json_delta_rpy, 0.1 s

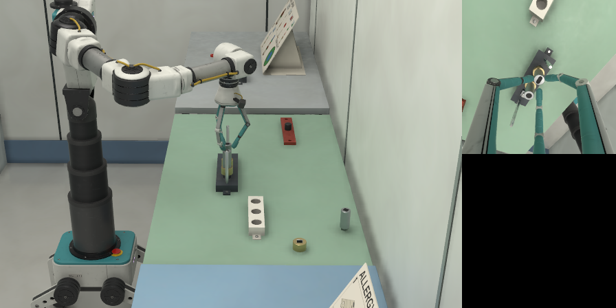R 514 -272 137, -3 0 -100, -100 -1 3, 28, tips 0 -20 199, 18 11 199, -18 11 199. Base. Camera 522 -2314 1109, 0 90 -44, 100 0 0

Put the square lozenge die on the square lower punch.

{"arm": {"position": {"x": 0.6, "y": -0.3, "z": 10.2}, "grip": 0.20}}
